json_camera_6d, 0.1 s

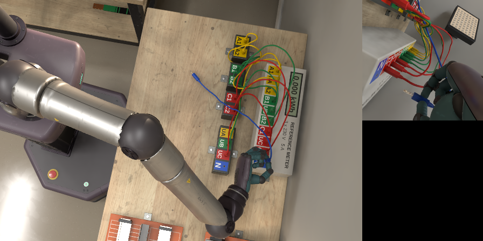R 250 108 1256, 93 -28 26, -34 -91 23, 0, tips 18 37 106, 19 56 108, 6 45 63, -10 43 56, -22 42 51. Base. Camera 1435, -2 -20 -98
{"arm": {"position": [0.250, 0.108, 1.256], "rotation": [-0.172, 0.300, 0.938, -0.338, -0.913, 0.230], "gripper": 0.000, "thumb": [0.018, 0.037, 0.106], "index": [0.019, 0.056, 0.108], "middle": [0.006, 0.045, 0.063], "ring": [-0.010, 0.043, 0.056], "little": [-0.022, 0.042, 0.051]}, "base": [0.000, 0.000, 0.000]}

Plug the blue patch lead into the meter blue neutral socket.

{"arm": {"position": [0.252, 0.108, 1.261], "rotation": [-0.159, 0.287, 0.945, -0.332, -0.917, 0.223], "gripper": 0.000, "thumb": [0.021, 0.061, 0.088], "index": [0.025, 0.032, 0.088], "middle": [0.006, 0.045, 0.062], "ring": [-0.010, 0.044, 0.056], "little": [-0.022, 0.042, 0.051]}, "base": [0.000, 0.000, 0.000]}
